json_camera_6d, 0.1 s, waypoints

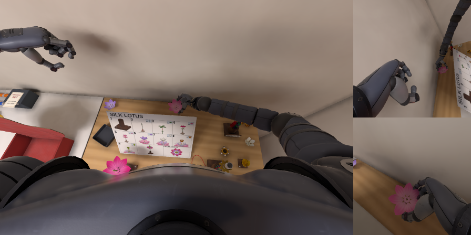R 11 -68 796, -49 45 75, -13 -88 45, 48, tips 16 3 124, 15 88 125, 6 43 71, -10 40 63, -21 39 57. L -346 -178 421, 31 25 92, -81 58 12, 17, tips 17 -25 107, 17 -69 108, 6 -44 75, -10 -40 66, -21 -39 59. Base. Head 0 66. Camera 806, 0 -41 -91
{"right": {"position": [0.011, -0.068, 0.796], "rotation": [-0.861, -0.119, -0.494, -0.135, -0.884, 0.448], "gripper": 0.048, "thumb": [0.016, 0.003, 0.124], "index": [0.015, 0.088, 0.125], "middle": [0.006, 0.043, 0.071], "ring": [-0.010, 0.040, 0.063], "little": [-0.021, 0.039, 0.057]}, "left": {"position": [-0.346, -0.178, 0.421], "rotation": [0.501, 0.778, -0.379, -0.807, 0.578, 0.121], "gripper": 0.017, "thumb": [0.017, -0.025, 0.107], "index": [0.017, -0.069, 0.108], "middle": [0.006, -0.044, 0.075], "ring": [-0.010, -0.040, 0.066], "little": [-0.021, -0.039, 0.059]}, "base": [0.000, 0.000, 0.000], "head": [0.001, 1.150]}

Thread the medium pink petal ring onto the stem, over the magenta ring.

{"right": {"position": [0.000, -0.089, 0.724], "rotation": [-0.885, -0.017, -0.465, -0.255, -0.818, 0.516], "gripper": 0.044, "thumb": [0.016, 0.006, 0.124], "index": [0.015, 0.087, 0.125], "middle": [0.006, 0.043, 0.073], "ring": [-0.010, 0.040, 0.063], "little": [-0.021, 0.039, 0.058]}, "left": {"position": [-0.346, -0.178, 0.421], "rotation": [0.497, 0.780, -0.380, -0.810, 0.574, 0.120], "gripper": 0.018, "thumb": [0.017, -0.025, 0.107], "index": [0.017, -0.069, 0.108], "middle": [0.006, -0.044, 0.075], "ring": [-0.010, -0.040, 0.065], "little": [-0.021, -0.039, 0.059]}, "base": [0.000, 0.000, -0.001], "head": [0.019, 1.148]}
